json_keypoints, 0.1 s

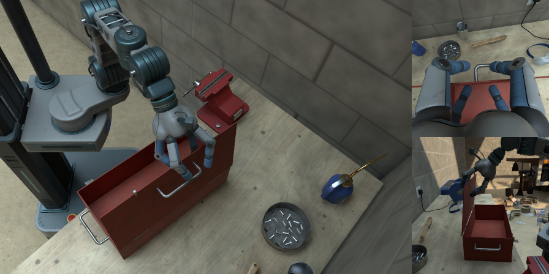R 460 -349 294, 36 -56 -74, -88 5 -47, 64, tips 0 -42 157, 39 0 156, 0 41 157, -41 0 157. Camera 422 -748 1102, 8 51 -86, 100 -5 7
{"arm": {"points": [416.2, -281.3, 383.1, 496.7, -350.9, 313.7, 422.6, -347.1, 274.5], "thumb": [0.0, -41.6, 156.9], "index": [39.3, 0.0, 156.4], "middle": [0.0, 41.3, 156.8], "ring": [-41.4, 0.0, 156.8]}}

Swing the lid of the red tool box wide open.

{"arm": {"points": [430.6, -303.1, 386.1, 515.1, -372.1, 318.3, 434.3, -368.6, 275.7], "thumb": [0.0, -44.7, 157.4], "index": [47.3, 0.0, 158.4], "middle": [0.0, 45.9, 157.6], "ring": [-45.8, 0.0, 157.7]}}
